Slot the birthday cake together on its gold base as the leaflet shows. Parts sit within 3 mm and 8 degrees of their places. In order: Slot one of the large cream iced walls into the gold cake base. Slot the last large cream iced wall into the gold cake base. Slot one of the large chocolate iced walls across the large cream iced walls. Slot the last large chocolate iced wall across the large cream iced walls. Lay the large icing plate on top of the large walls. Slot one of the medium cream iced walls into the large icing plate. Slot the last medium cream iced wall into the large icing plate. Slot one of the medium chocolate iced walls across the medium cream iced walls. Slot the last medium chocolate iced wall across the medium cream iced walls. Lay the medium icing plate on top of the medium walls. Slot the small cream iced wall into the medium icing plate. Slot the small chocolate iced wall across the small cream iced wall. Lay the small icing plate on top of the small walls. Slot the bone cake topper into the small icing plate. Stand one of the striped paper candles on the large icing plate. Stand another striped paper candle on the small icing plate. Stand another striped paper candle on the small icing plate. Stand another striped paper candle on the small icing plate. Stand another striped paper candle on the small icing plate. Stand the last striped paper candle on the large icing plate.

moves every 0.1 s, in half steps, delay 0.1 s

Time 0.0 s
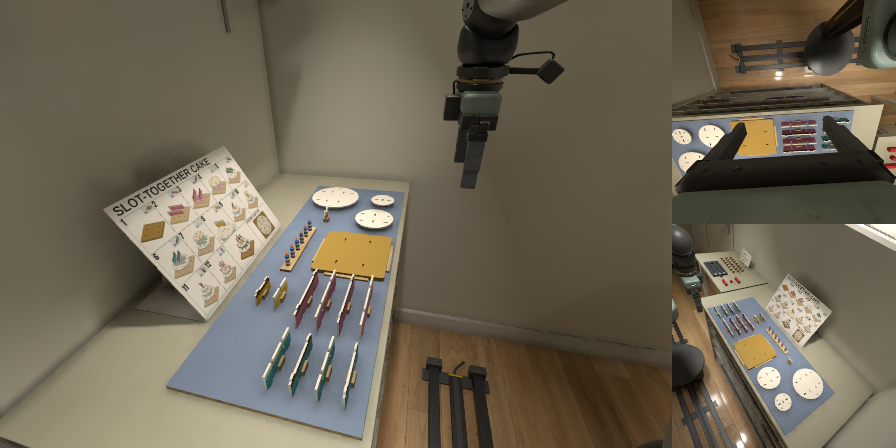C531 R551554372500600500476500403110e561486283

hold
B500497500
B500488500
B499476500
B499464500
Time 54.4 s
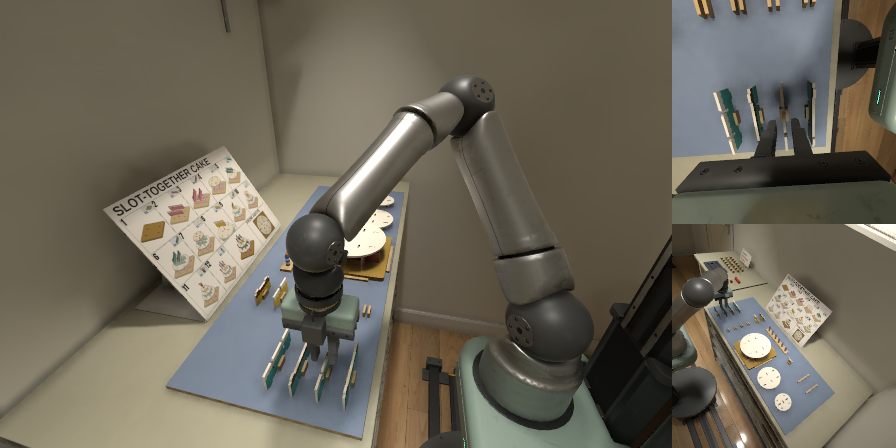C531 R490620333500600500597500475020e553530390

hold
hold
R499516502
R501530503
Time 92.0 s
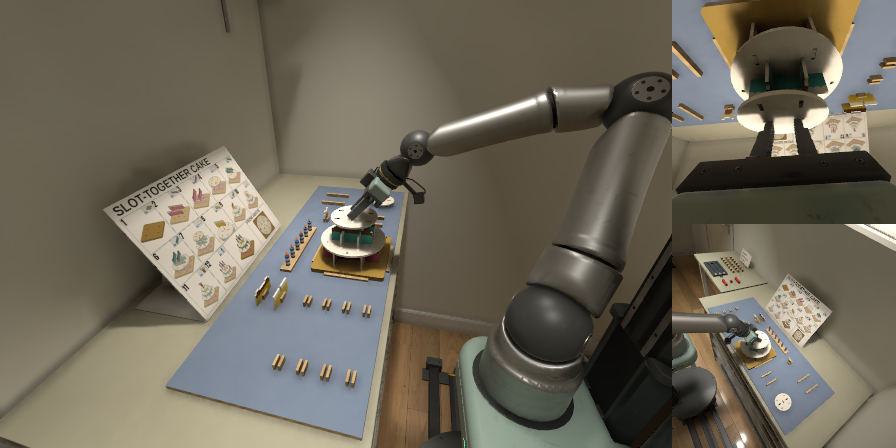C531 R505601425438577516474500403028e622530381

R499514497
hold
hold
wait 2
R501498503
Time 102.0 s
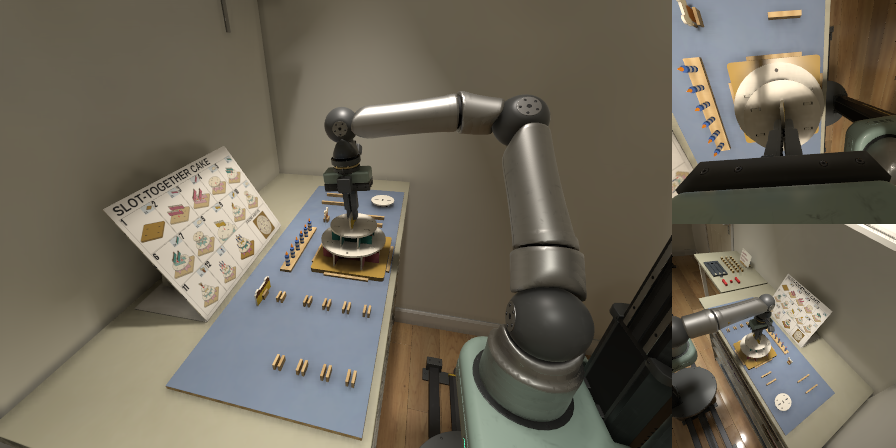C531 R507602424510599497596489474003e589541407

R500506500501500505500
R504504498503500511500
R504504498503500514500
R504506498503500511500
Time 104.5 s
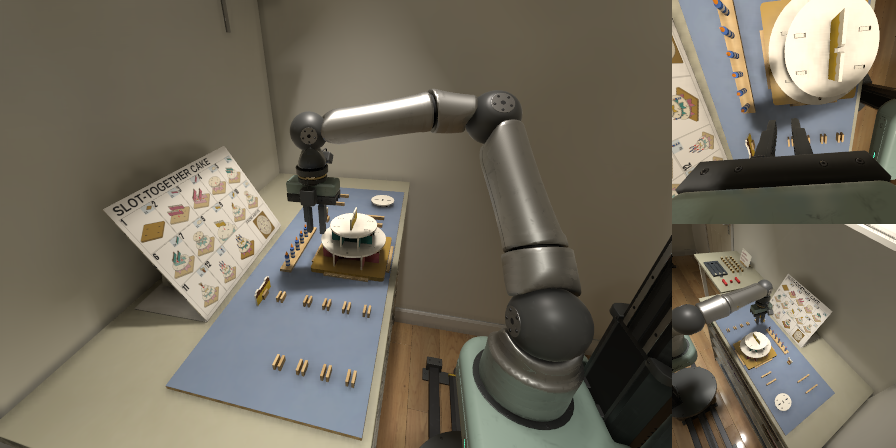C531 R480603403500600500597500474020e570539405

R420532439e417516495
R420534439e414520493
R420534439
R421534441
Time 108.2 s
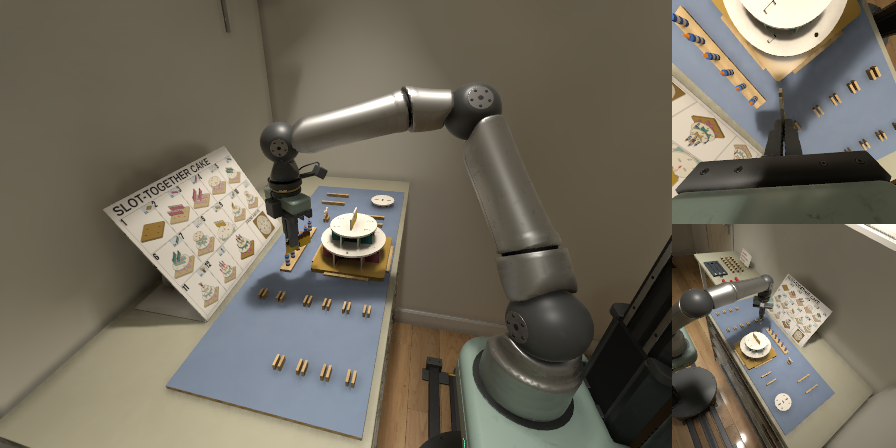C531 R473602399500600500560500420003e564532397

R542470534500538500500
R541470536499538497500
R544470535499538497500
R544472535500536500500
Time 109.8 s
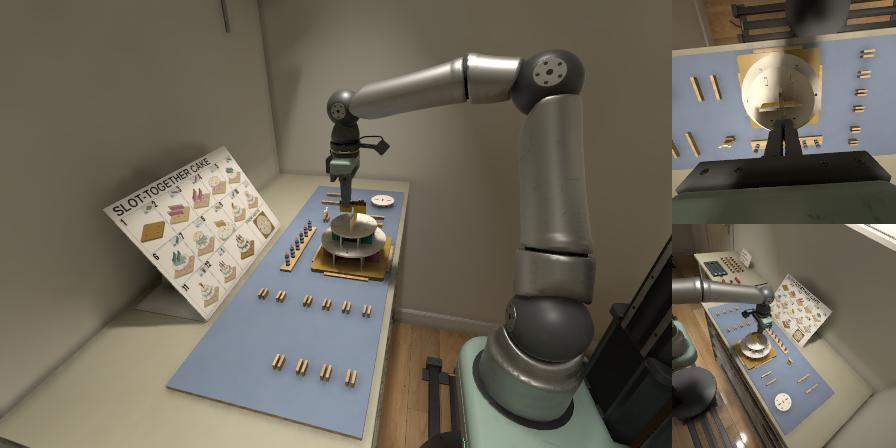C531 R503594424500600500474500403003e583521384

hold
hold
R503506499
R503512499
R502516501
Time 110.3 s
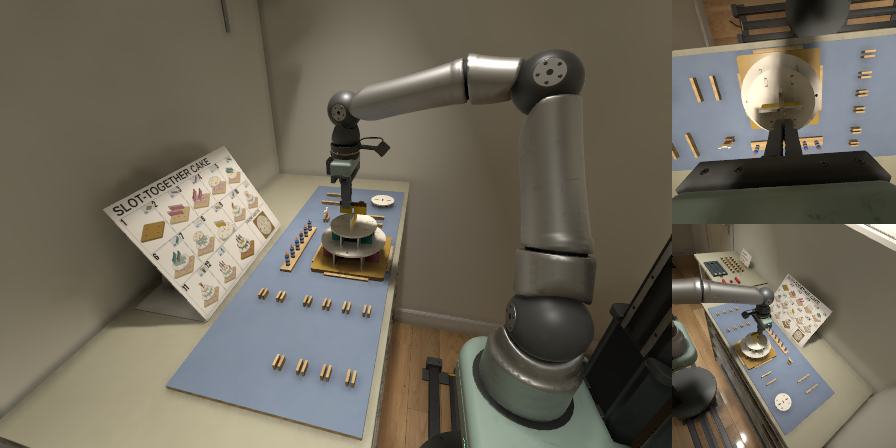C531 R503595424500600500474500403003e583521384

R501518503
R501516503
R501514503
R502512501
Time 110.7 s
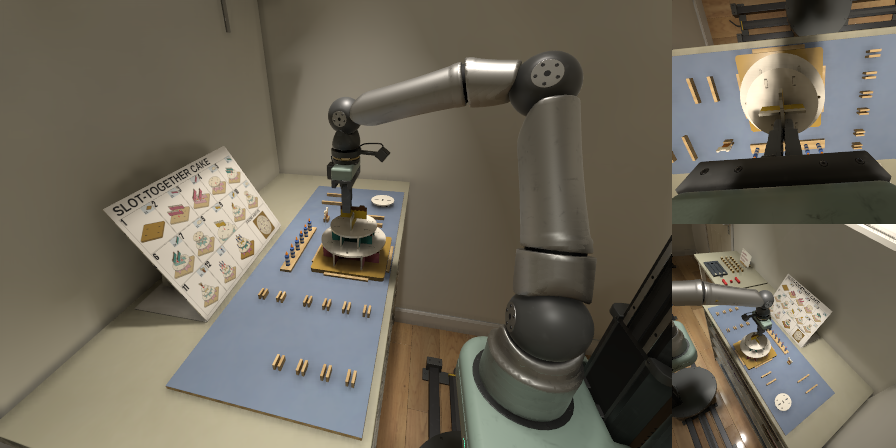C531 R503598424500600500474500403003e583522385

R500510500
R500508500
R500508500
hold
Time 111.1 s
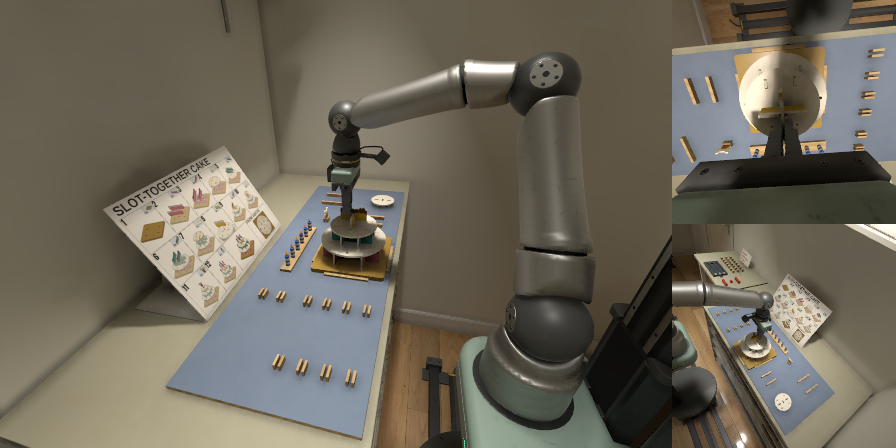C531 R503599424500600500474500403003e583522386

hold
hold
R499510502502502501500
R499518502
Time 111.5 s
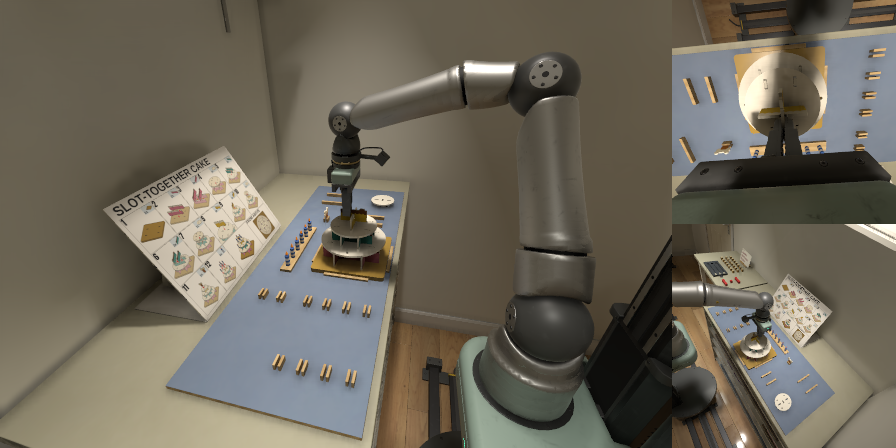C531 R503601424500600500474500403003e583522386

R499518502
R500512500
hold
R500504500500500500510
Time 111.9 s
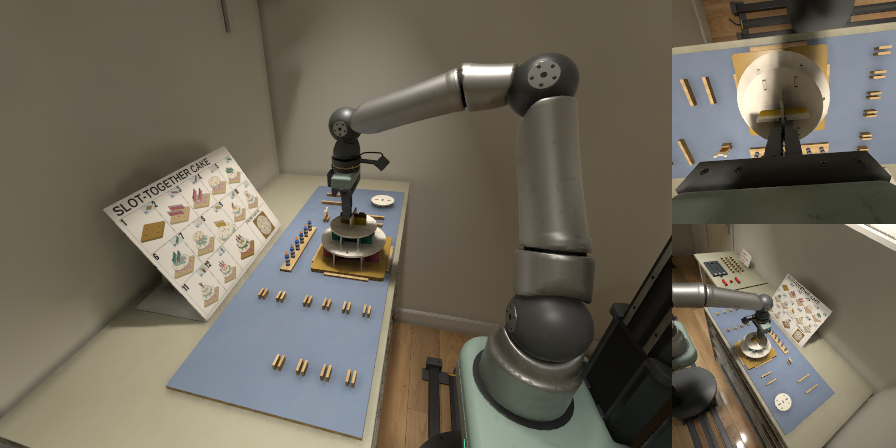C531 R503602425500600501474501404003e583523386

hold
hold
R500498500
R499494502
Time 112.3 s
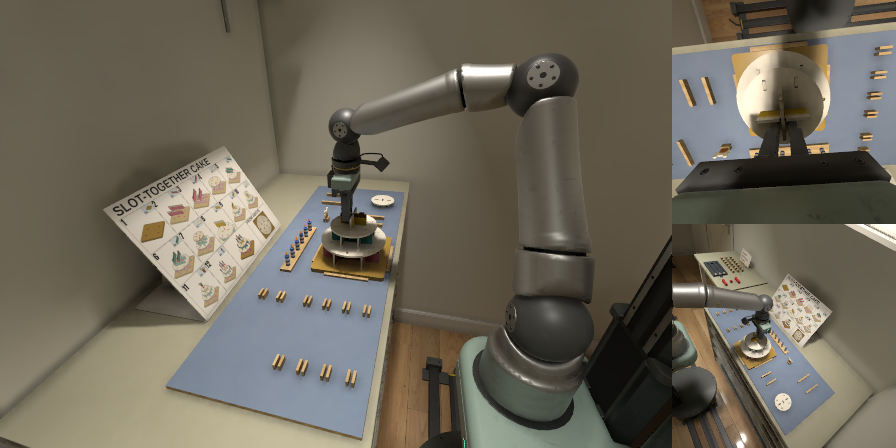C531 R503603424500600500474500404013e583523386

R499476502e507498497
R502458504500498500540e507496492
R515454530500500500540e510500499
R525462559500500500540e512510514
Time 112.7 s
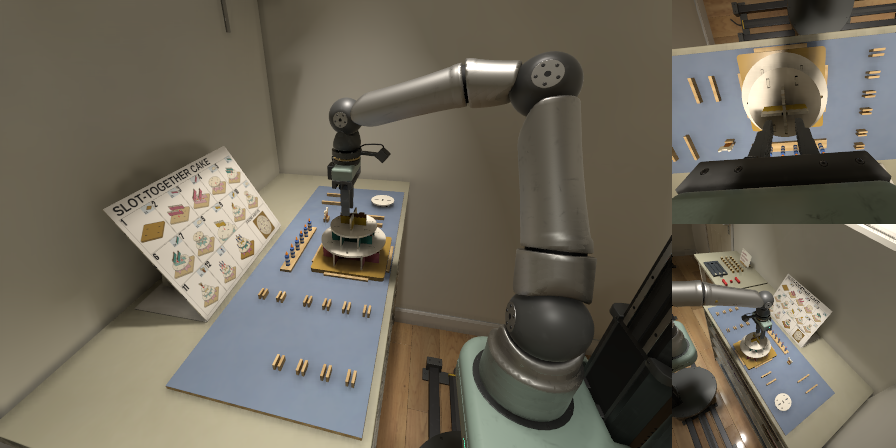C531 R504595427500600501474501403053e584522386

R537486583500500500540e514522531
R543508593500500500527e514530543
R542522597e511536548
R542530594e508540549
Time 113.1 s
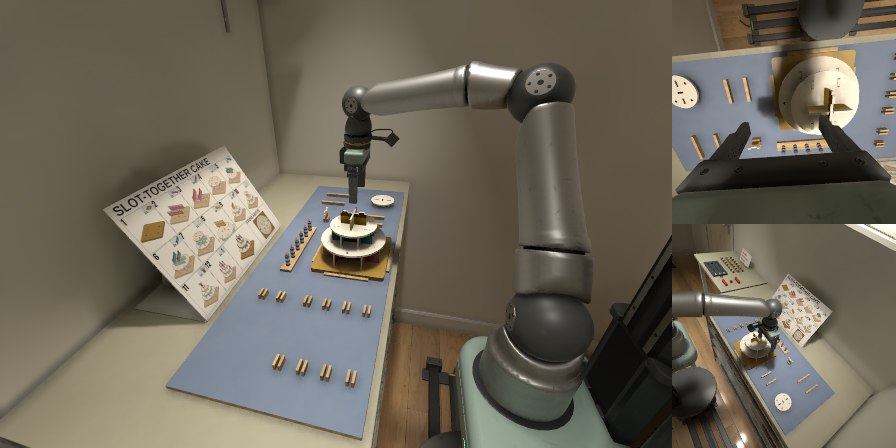C531 R513595447499600500474500403098e587529395

R541538592e506542548
R542542590500500500500e505544550
R538544588e504546549
R538546588e500550547
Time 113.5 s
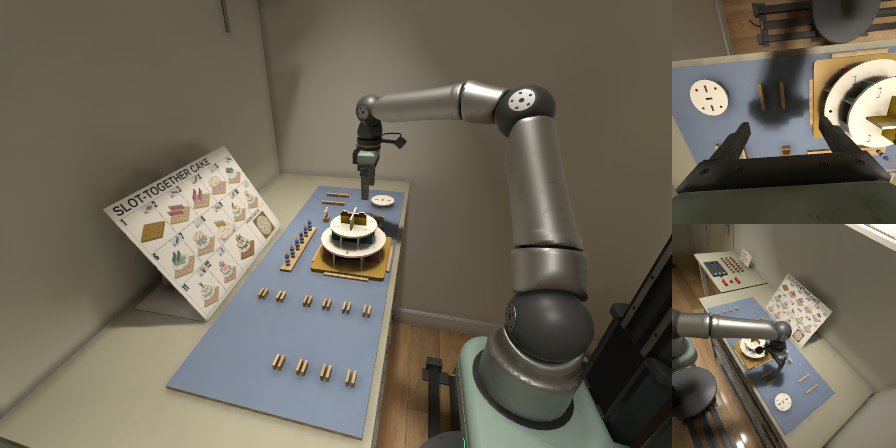C531 R522604468499600500474499403098e588539406

R538546588e496554546
R540546589e492556544
R540546589501500498500e486560543
R538544585e482564543
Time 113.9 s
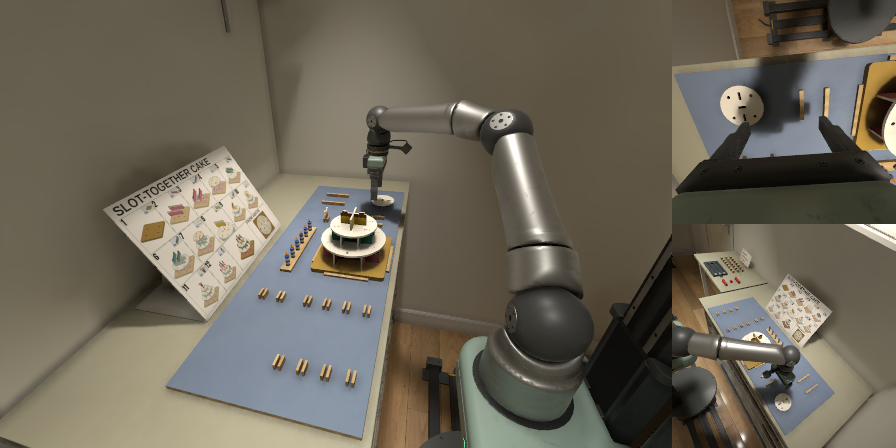C531 R531615488500600499474499403098e586552416

R532544575
R526544558
R513536533
R506526513
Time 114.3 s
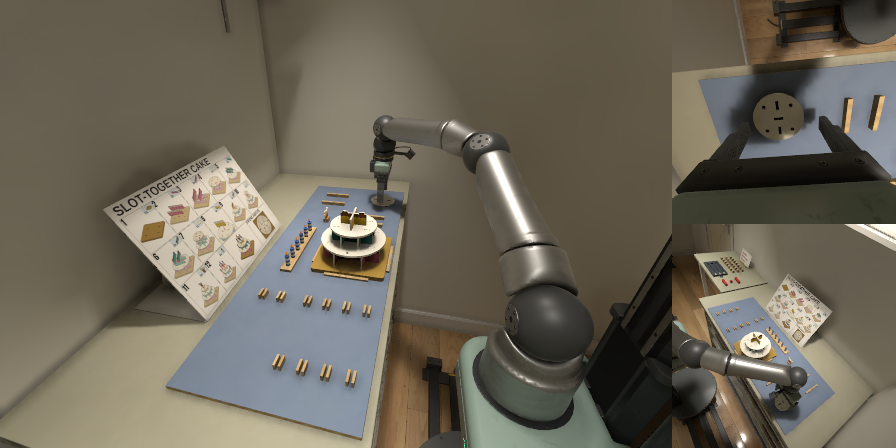C531 R537624500500600499474499403098e583563422

R501514503
hold
hold
hold
R500510500
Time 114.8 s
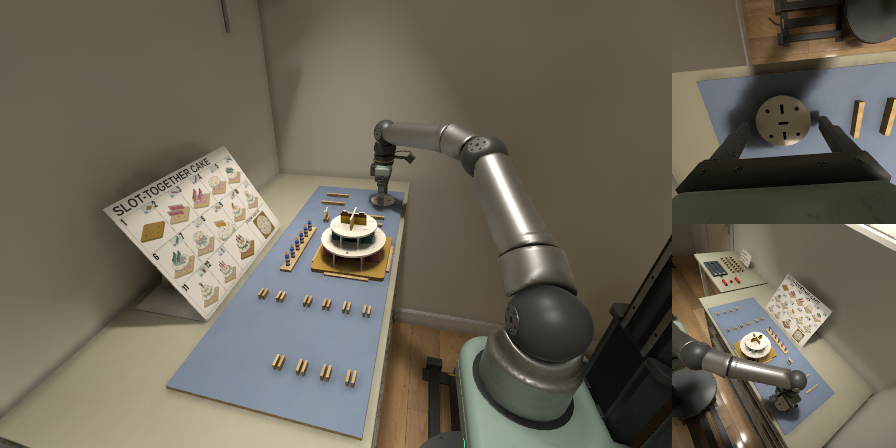C531 R537626501500600500474500403098e583564423

R500520500
R500522500
R502516501
R502508501
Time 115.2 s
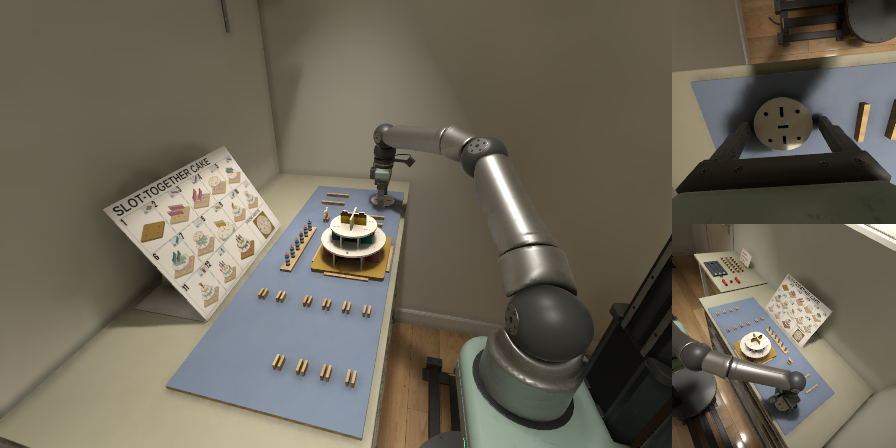C531 R537630501500600500474500403098e583565423

hold
R500500500500500500478
hold
hold
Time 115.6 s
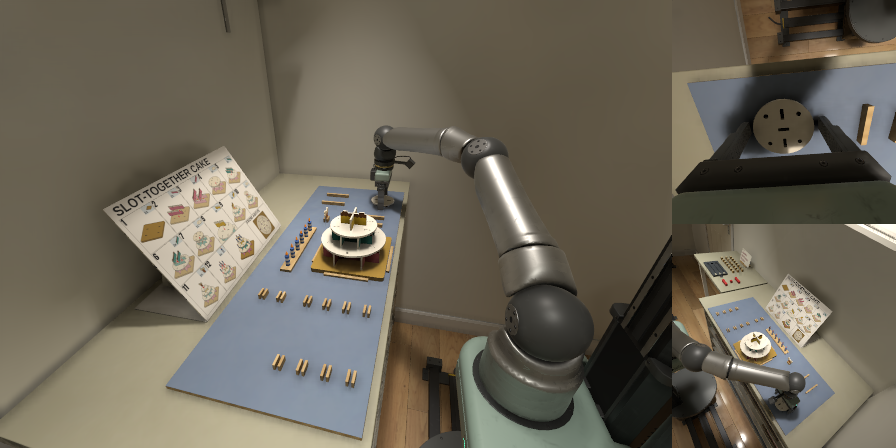C531 R537630501500600500474500403081e583565423

hold
R498496499
R498480496500500500493
R494460487500500500504
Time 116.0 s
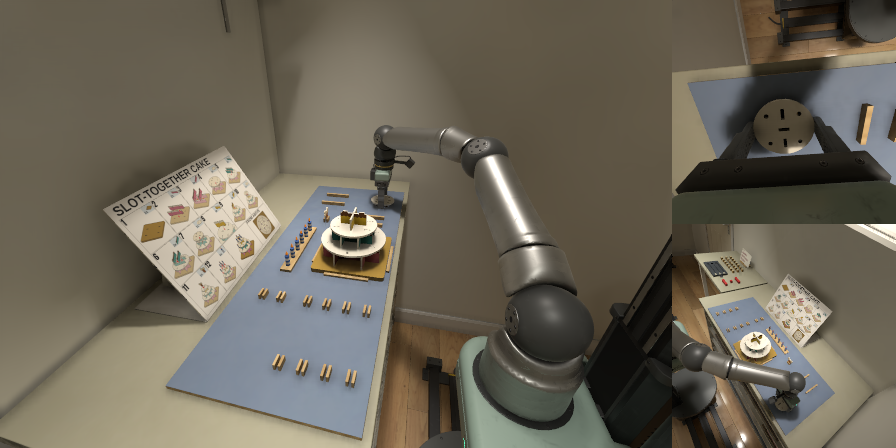C531 R537629500500600500474500403081e583564423

R483448458
R474446431497500501500e526444469
R468448416
R466454412495500501500
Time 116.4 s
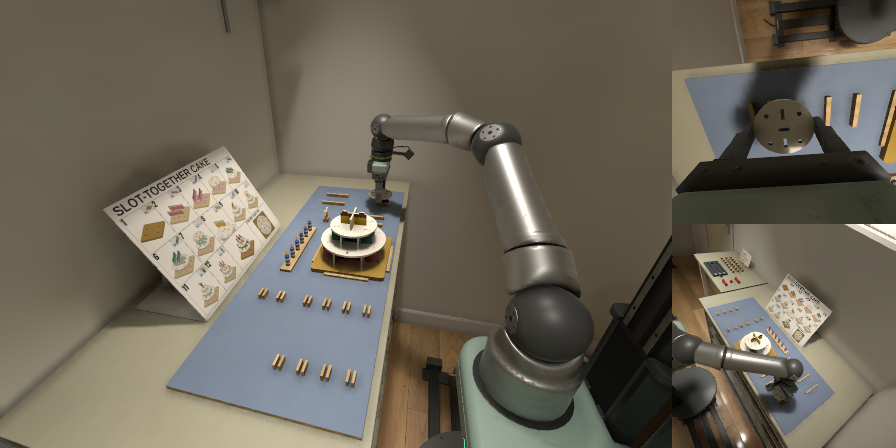C531 R533618490500600499474499403081e586556418

R465454410
R466454412495500501500e510450459
R464454411e507454460
R464454411e504454458
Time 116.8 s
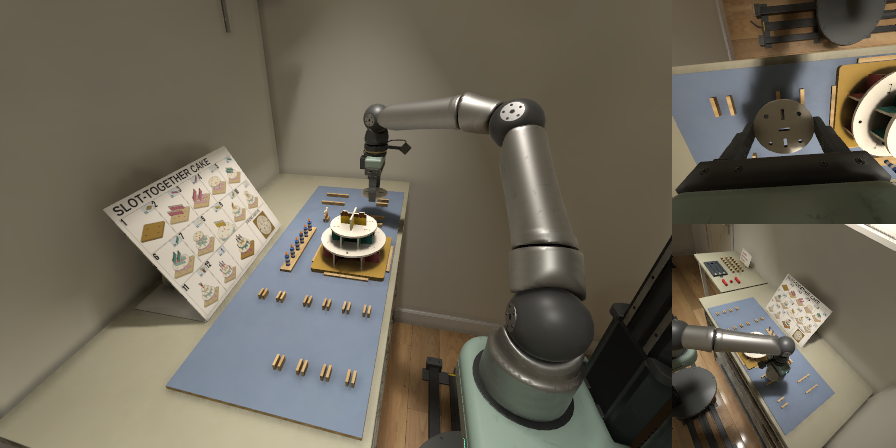C531 R524607467499600497474496403081e589540407

R464454411496500502500
R466456412495500501500
R465460410
R463466406496500500500
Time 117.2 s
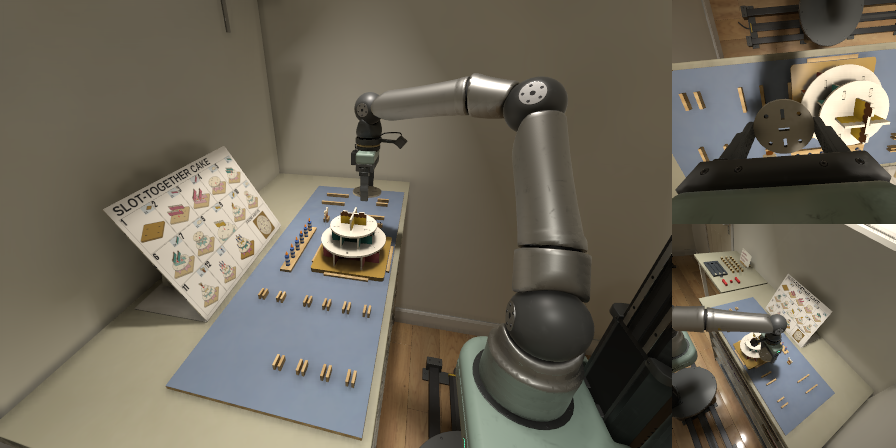C531 R516597447499600495474494404081e589530396

R463472406495500501500e496470460
R464482409e498474464
R471500424497500501500
R478516443497500501500
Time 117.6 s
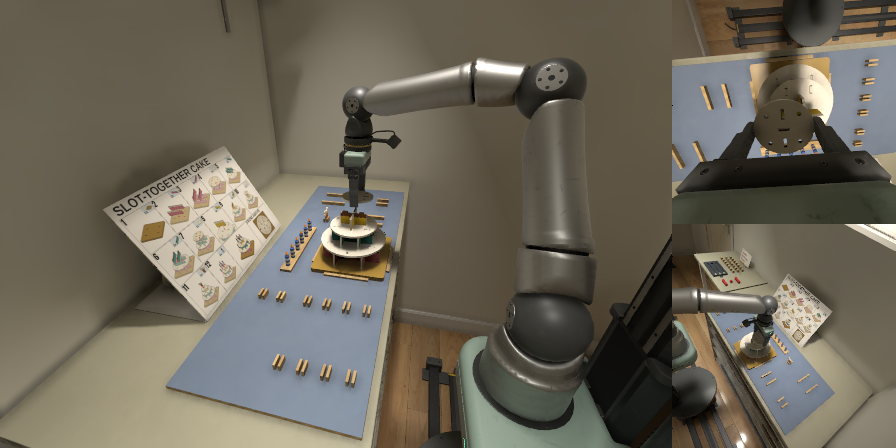C531 R509594427498600492474492404081e587523387

R488524470
R494522490
R498514499
hold
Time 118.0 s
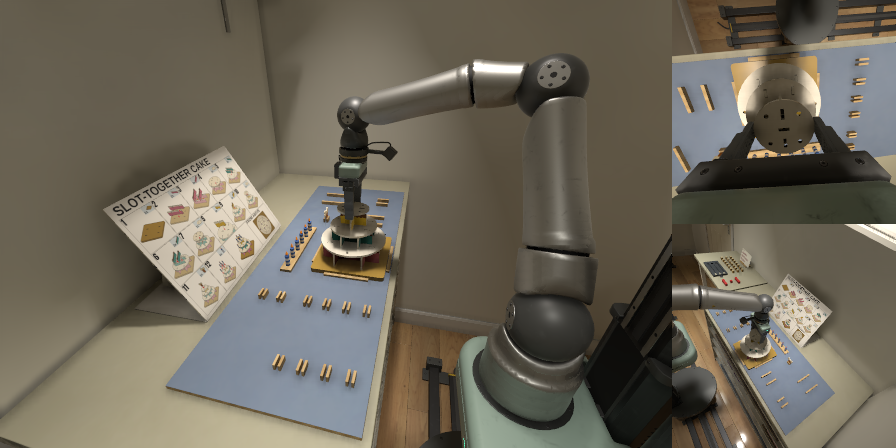C531 R507598423498600491474491404081e587523387

R502500501
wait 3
R500504500
R500508500
R499508497
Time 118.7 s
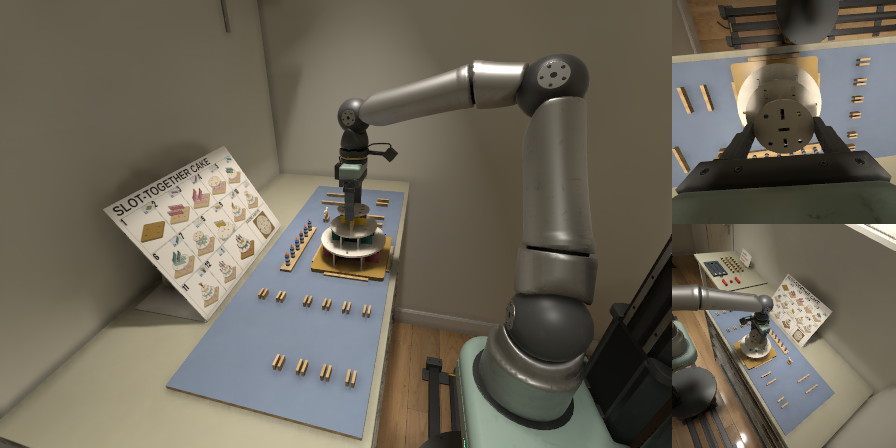C531 R507599423498600491474491404081e587523387

R499502495
R498500492
R498502492
R498502492
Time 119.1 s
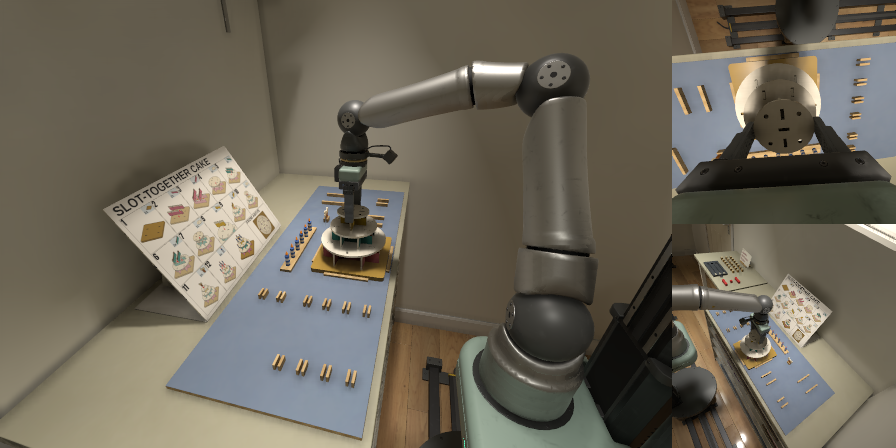C531 R507599422498600492474492404081e587523386

hold
R499504497500500500500
R500504500503500499500
R500504504508500498500
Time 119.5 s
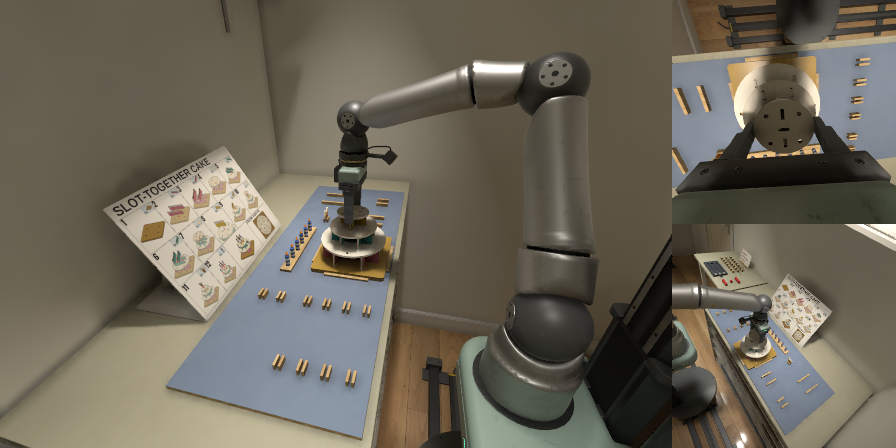C531 R507600422498600493474493404081e586522385

R500504507511500497500
R501502505
hold
hold
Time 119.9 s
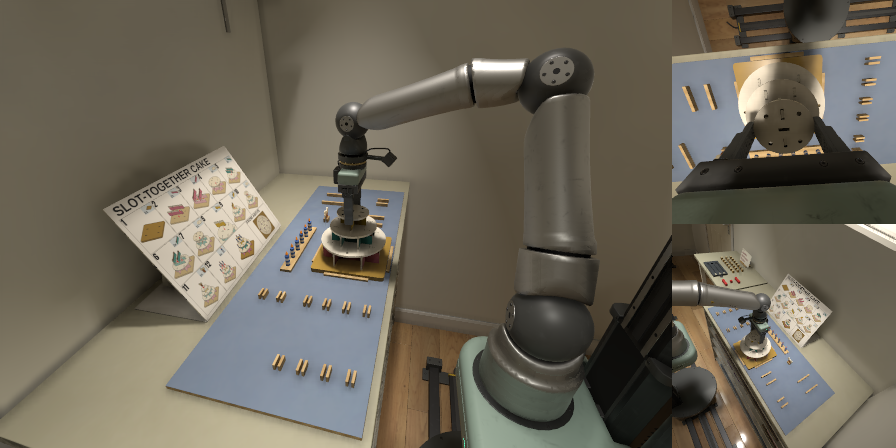C531 R507600423499600498474498404081e586521384

hold
hold
R500502500
hold
R502502501
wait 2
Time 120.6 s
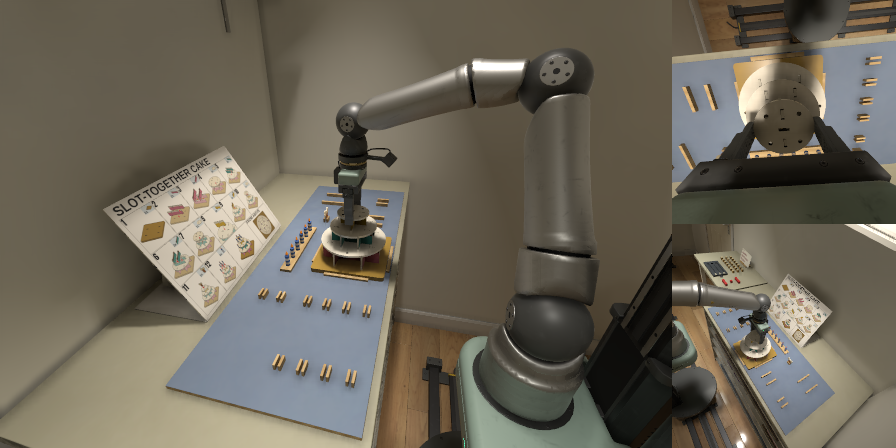C531 R507600423499600498474498404081e586521384

hold
R501502503503500499500
R500504504505498499500
hold
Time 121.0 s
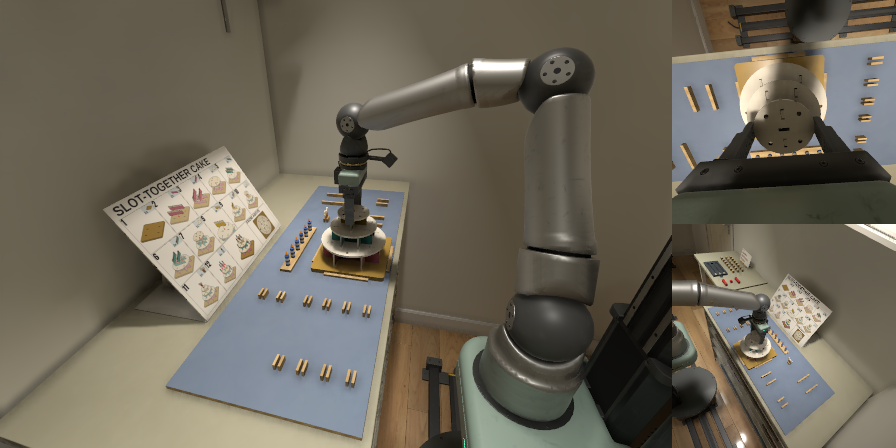C531 R507600423500600500474500403081e585521383

R501504503500500500517
hold
hold
R498498499
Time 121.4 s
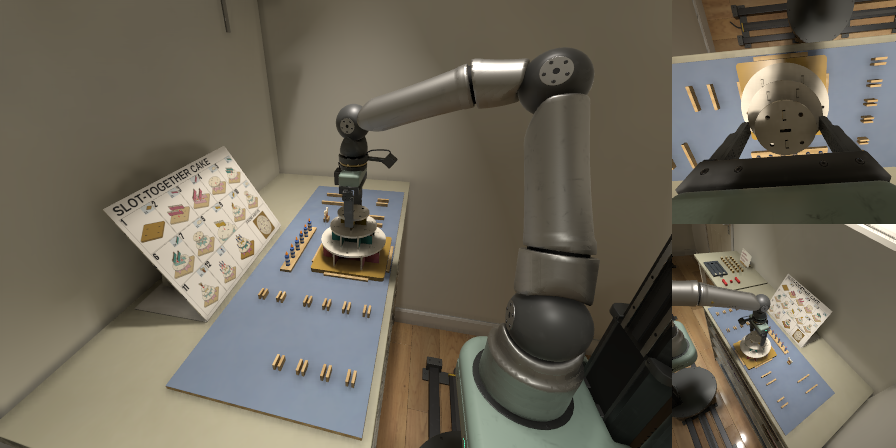C531 R507601424500600500474500403098e585521383

R498494499
R500476500
R500458504500504500460e502496492
R494460518500516500460e495502501
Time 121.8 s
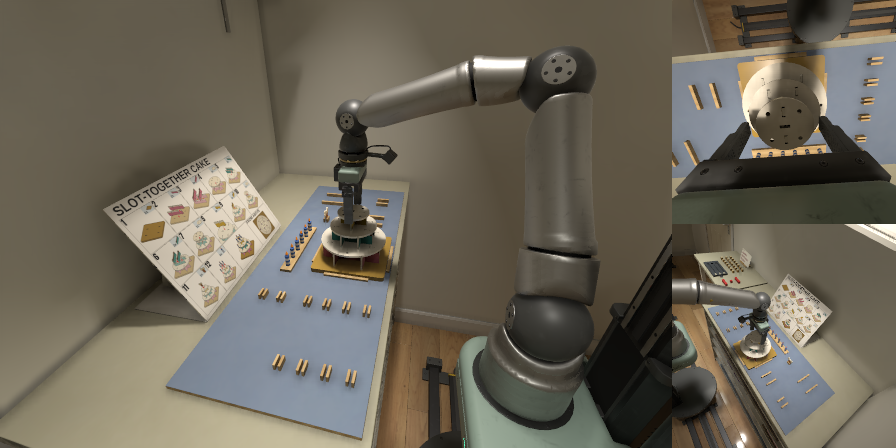C531 R507597424500600500474500403098e585520382

R486472531500528500460e482506510
R482488538500534500460e476510521
R484502539500538500467e476514525
R484508542500538500500
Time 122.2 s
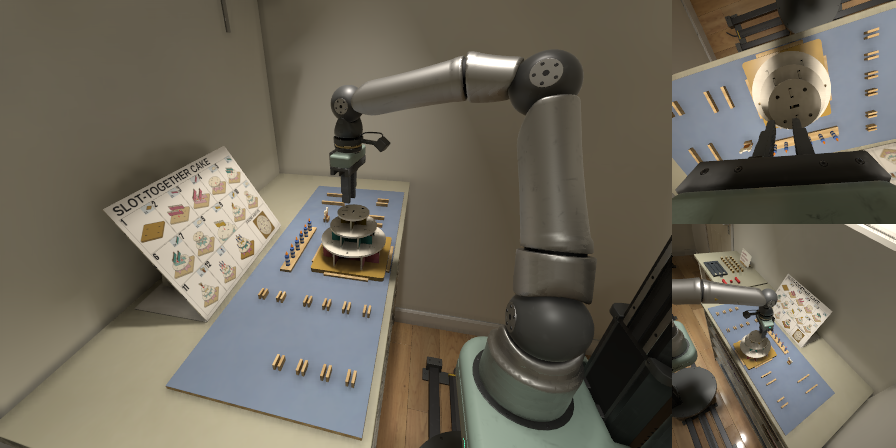C531 R504593432500600500450500413020e581522386

R483510541500536500500
R483514541500538500500
R483516541500538500500
R483520541500538500500
